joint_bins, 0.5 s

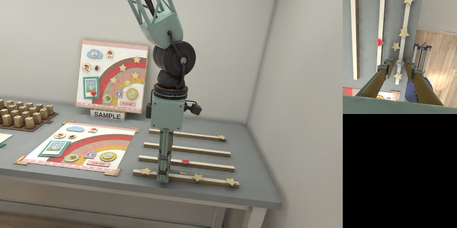R joints 62 43 107 0 30 29, 381 -662 35, 0 0 -100, -100 3 0, 42. Torso joints 121. Camera -198 -687 464, 92 3 -39, 6 -99 8

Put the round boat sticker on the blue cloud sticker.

128 128 128 128 128 128 32 128
